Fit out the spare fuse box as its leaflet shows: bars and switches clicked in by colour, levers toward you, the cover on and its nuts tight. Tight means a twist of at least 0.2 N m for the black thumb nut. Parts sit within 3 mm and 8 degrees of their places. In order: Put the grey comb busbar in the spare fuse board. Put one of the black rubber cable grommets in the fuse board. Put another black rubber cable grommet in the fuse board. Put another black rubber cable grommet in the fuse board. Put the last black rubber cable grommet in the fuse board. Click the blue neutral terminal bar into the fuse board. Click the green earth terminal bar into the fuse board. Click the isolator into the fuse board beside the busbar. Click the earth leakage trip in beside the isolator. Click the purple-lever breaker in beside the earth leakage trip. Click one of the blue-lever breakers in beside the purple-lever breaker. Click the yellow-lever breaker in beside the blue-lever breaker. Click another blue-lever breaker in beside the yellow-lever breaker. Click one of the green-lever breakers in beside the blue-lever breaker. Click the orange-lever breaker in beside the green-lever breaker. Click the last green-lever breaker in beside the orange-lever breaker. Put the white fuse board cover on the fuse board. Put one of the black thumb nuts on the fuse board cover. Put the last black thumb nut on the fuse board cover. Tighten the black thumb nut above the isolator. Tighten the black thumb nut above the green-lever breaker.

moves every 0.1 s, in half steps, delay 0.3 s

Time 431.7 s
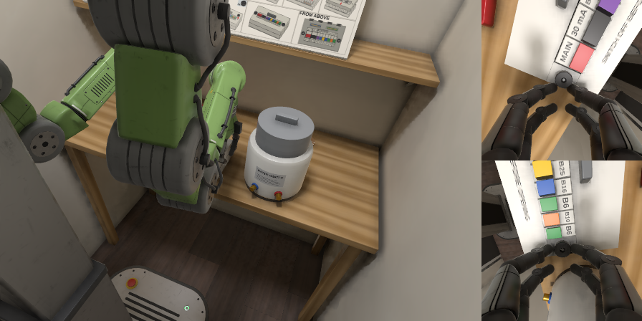C543 R499646413500600500545500589026t518479646i518521646m482521646r482479646e485600339 L432645436500600500504500400014t518515647i518485647m482486647r482514647e395605372

hold
L504498499t501500499i500498500m500498500r500503500
L506498499t501505499i500493500m500493500r500507500
L510498501t501506498i500492499
L512498500t500505499i500495500
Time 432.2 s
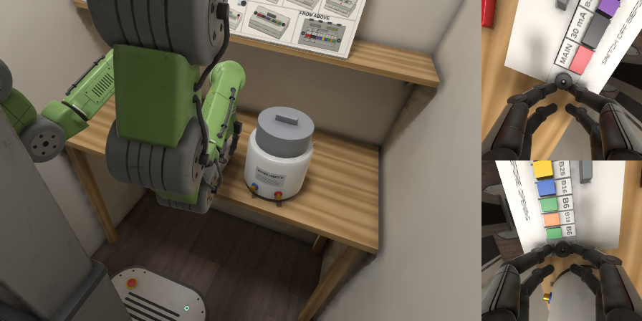C543 R499645413500600500545500589026t518479646i518521646m482521646r482479646e485600339 L432645436500600500504500400015t518516647i518485647m482486647r482514647e395605373

L510498499t500503499
L508500499
Lt500499500i500501500
L502498498t500498501
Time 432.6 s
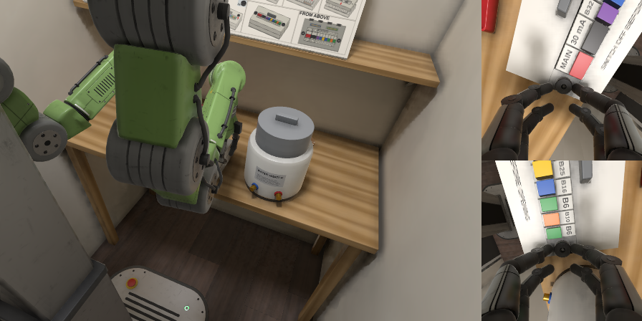C543 R499646413500600500545500589026t518479646i518521646m482521646r482479646e485600339 L434645436500600500504500400028t519523646i518478647m482479647r482520647e395605374

hold
hold
Lt500498500i500503500m500503500r500497500
Lt499500500i500506500m500505500r500495500
